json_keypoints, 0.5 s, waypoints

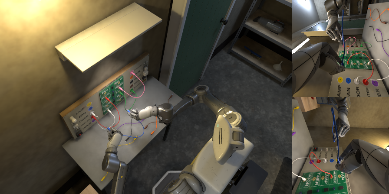R 607 52 271, 87 20 -45, -1 92 39, 1, tips 16 37 134, 18 59 135, 7 48 67, -12 47 60. L 607 219 259, 88 -20 -43, 2 92 -38, 0, tips 17 -39 135, 17 -62 136, 7 -48 67, -12 -47 60. Base. Camera 113 529 1492, 35 -43 -83, -72 -69 6
{"right": {"points": [502.9, 28.1, 325.5, 607.2, 42.6, 267.2, 607.1, 61.6, 275.3], "thumb": [16.3, 37.0, 134.1], "index": [17.6, 59.2, 135.4], "middle": [7.3, 48.4, 67.5], "ring": [-11.6, 47.1, 60.0]}, "left": {"points": [501.6, 242.9, 311.2, 607.3, 228.5, 255.5, 607.0, 210.0, 263.1], "thumb": [16.6, -39.2, 135.0], "index": [17.1, -62.1, 135.8], "middle": [7.1, -48.3, 67.4], "ring": [-11.6, -46.9, 60.5]}, "base": [0.0, 0.0, 0.000]}

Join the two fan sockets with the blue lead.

{"right": {"points": [538.5, 48.6, 361.8, 638.0, 45.3, 294.1, 637.8, 65.4, 295.8], "thumb": [17.8, 56.5, 127.1], "index": [20.7, 40.6, 127.5], "middle": [7.2, 48.5, 67.4], "ring": [-11.1, 46.4, 60.1]}, "left": {"points": [537.4, 230.7, 311.0, 641.5, 228.0, 250.6, 640.0, 208.1, 252.2], "thumb": [21.6, -60.8, 127.4], "index": [21.2, -41.3, 127.6], "ring": [-11.6, -47.0, 60.5]}}
